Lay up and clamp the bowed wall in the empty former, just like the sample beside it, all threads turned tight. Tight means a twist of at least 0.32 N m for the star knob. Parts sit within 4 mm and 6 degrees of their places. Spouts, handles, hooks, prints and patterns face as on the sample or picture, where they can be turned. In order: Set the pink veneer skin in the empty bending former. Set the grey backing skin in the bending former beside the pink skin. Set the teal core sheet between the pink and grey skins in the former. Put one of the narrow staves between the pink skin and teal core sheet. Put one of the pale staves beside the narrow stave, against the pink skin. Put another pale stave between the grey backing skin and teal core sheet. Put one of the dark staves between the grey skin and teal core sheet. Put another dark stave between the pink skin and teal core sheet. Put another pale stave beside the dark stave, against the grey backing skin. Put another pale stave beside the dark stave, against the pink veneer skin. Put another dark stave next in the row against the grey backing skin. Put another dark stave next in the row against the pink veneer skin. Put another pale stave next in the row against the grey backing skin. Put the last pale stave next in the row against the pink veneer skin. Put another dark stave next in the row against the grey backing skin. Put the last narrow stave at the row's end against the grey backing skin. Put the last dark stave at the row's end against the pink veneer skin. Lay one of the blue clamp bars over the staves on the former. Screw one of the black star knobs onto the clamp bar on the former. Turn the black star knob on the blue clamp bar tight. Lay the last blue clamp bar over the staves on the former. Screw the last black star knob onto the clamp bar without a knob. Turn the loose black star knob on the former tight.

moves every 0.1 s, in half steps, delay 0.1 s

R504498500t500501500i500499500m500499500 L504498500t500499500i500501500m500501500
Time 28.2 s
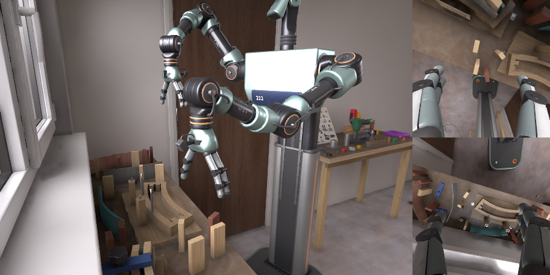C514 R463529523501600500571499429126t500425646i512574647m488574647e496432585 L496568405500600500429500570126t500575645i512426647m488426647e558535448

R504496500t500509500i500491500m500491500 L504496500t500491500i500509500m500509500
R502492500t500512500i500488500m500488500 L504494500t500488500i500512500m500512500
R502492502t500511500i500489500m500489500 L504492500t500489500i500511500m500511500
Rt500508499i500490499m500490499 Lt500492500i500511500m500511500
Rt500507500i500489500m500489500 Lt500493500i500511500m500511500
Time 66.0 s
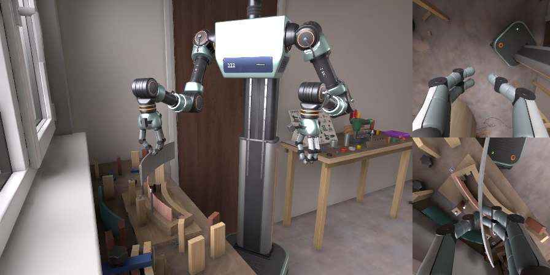C514 R450570480507600503598494480000t500492645i512507646m488507646e481532547 L588574469500600501478499597023t500521645i512481646m488481646e643533524

R523546479500444500500
R523570477500444500500
R523582479500446500500
R521574481500454500500
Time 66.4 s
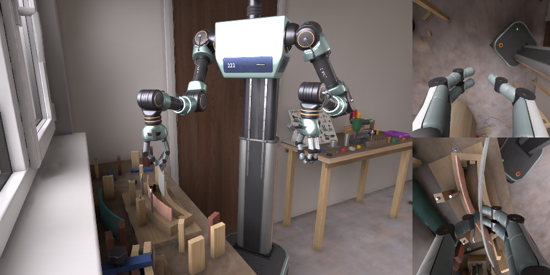C514 R455582475506600506598493520000t500492645i512507646m488507646e486531543 L588574469500600501478499597023t500521645i512481646m488481646e643533524

R515558489500466500500
R508538494498480500500
R502518500498492500500
R502504502
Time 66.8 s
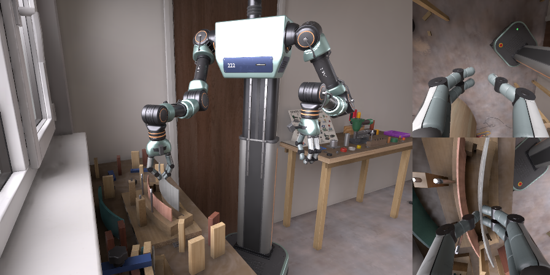C514 R457593472504600507591493540000t500492645i512507646m488507646e488530541 L589574469500600501478499597023t500521645i512481646m488481646e643533524

hold
R500496502
hold
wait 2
R498498504
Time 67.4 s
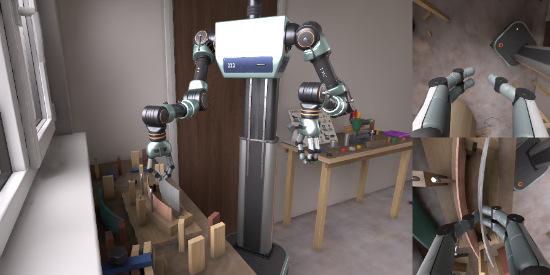C514 R458593472504600507591493540000t500492645i512507646m488507646e488530541 L589574469500600501478499597023t500521645i512481646m488481646e643533524

hold
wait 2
R502500502
R504502498502498498500
R504504496504496496500
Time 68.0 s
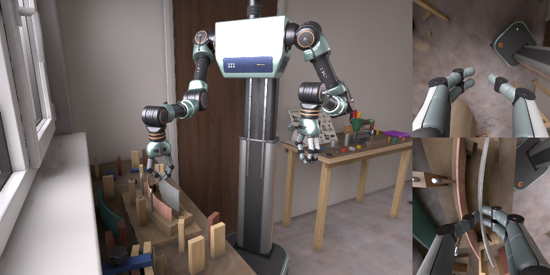C514 R457593472504600507591493540000t500492645i512507646m488507646e487530541 L588574469500600501478499597023t500521645i512481646m488481646e643533524

R502506496
R502510502
R500510504
R502506504
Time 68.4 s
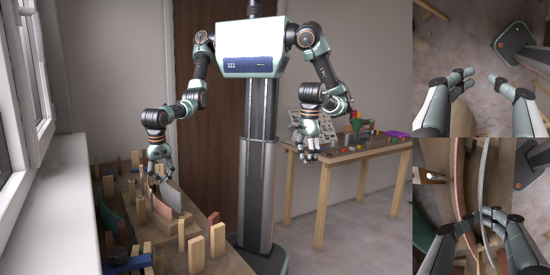C514 R458595472506599509591491542000t500492645i512507646m488507646e487528539 L588574469500600501478499597023t500521645i512481646m488481646e643533524

R506502504
R510500503
R508500496500498500500
R506500492
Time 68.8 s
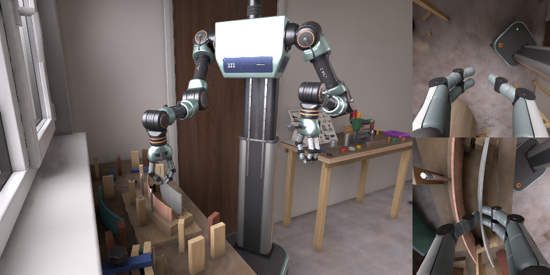C514 R459597472506599509591491541000t500492645i512507646m488507646e487529539 L588574469500600501478499597023t500521645i512481646m488481646e643533524

R505498490500496500500
R505498490i500485493m500483492
R504502494
R504506500
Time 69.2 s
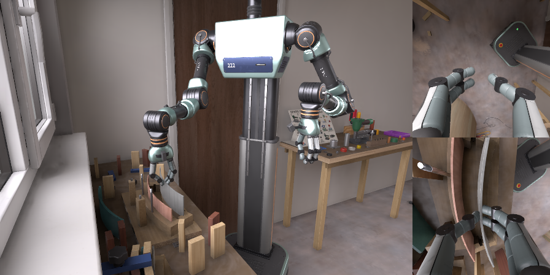C514 R460597470505599509590491543000t500492645i512507646m488507646e487527537 L588574469500600501478499597023t500521645i512481646m488481646e643533524

R502508504498498500500
R500510504
R500510504496500498500
R500510504
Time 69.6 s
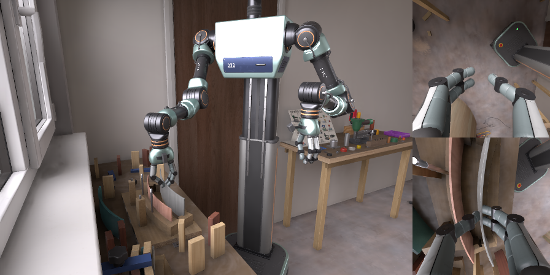C514 R460599470505599509589491544000t500492645i512507646m488507647e487527537 L588574469500600501478499597023t500521645i512481646m488481646e643533524

R500508504
R498510504498500500500
R498510504496500500500
R498510506
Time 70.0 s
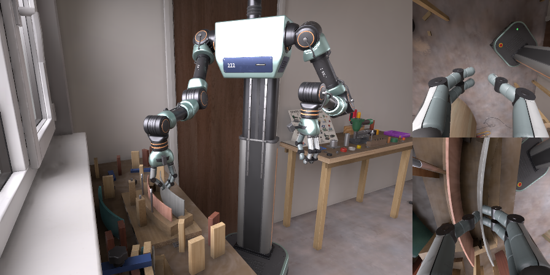C514 R460601470506600507589491544000t500492645i512507646m488507647e487527538 L588574469500600501478499597023t500521645i512481646m488481646e643533524

R498508504498500498500
R498510504498500498500
R498510504
R498508502
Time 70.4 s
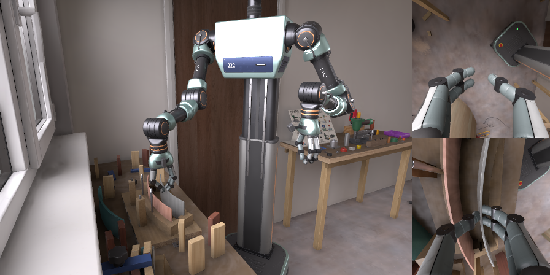C514 R460604470507600506589491544000t500492645i512507646m488507647e486528539 L589574469500600501478499597023t500521645i512481646m488481646e643533524

R498504502
hold
R502504504
hold
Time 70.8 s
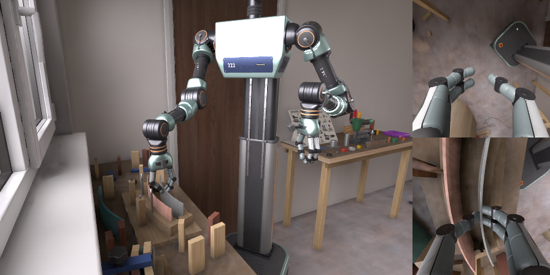C514 R459605470507600505589491544000t500492645i512507646m488507647e485527538 L589574469500600501478499597023t500521645i512481646m488481646e643533524

hold
R498498502
hold
hold
hold
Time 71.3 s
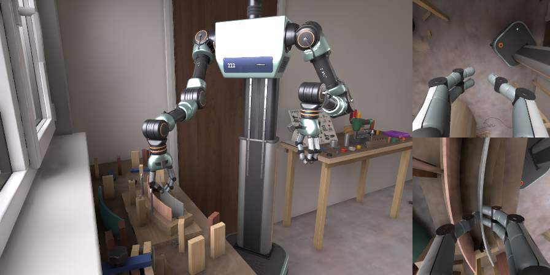C514 R459605470508600506589491544000t500492645i512507646m488507647e485527538 L588574469500600501478499597023t500521645i512481646m488481646e643533524

hold
R500498502
hold
hold
hold
Rt500511495i500491496m500490495
Rt500501500i500499500m500499500
Rt500499500i500501500m500501500
Rt500498500i500502500m500502500
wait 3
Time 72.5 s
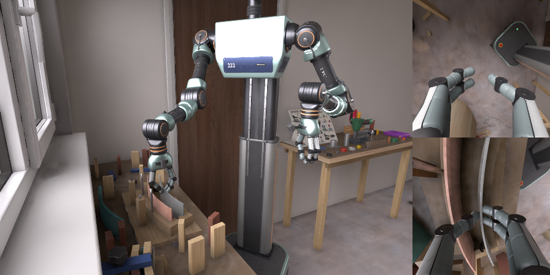C514 R459605470507600505589491544003t500489645i512510647m488510647e485527538 L589574469500600501478499597023t500521645i512481646m488481646e643533524

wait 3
R500488504
R500476504t500497500i500504500m500504500
R494458506498500504500t500491500i500509500m500510500
R484446505498498506500
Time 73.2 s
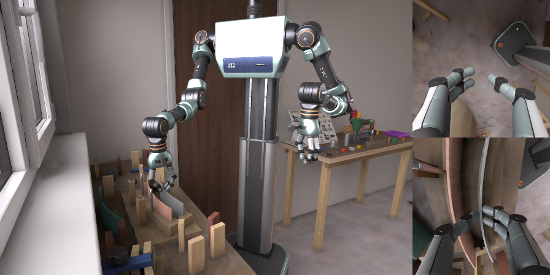C514 R459602470507600505589491544007t500488645i512511647m488511647e486528539 L588574469500600501478499597023t500521645i512481646m488481646e643533524

R459444508495496514500
R433448508495496522500i500503500
R409452511492494528500t500499500
R397454510490492531500
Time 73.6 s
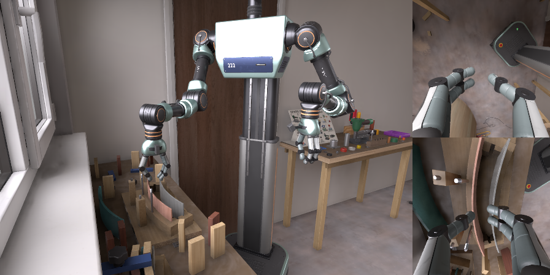C514 R449591471496600502588503546022t500480645i512519647m488519647e486530542 L589574469500600501478499597023t500521645i512481646m488481646e643533524

R395466512490492533500
R407482511490492529500
R431490508493494524500
R455494507493496516500
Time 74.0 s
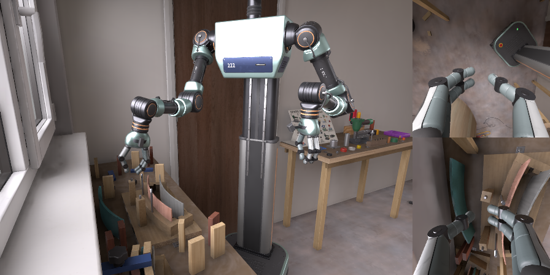C514 R428585472475597494583525551022t500480645i512519647m488520647e481531546 L588574469500600501478499597023t500521645i512481646m488481646e643533524

hold
R494498504
hold
hold
B504502500
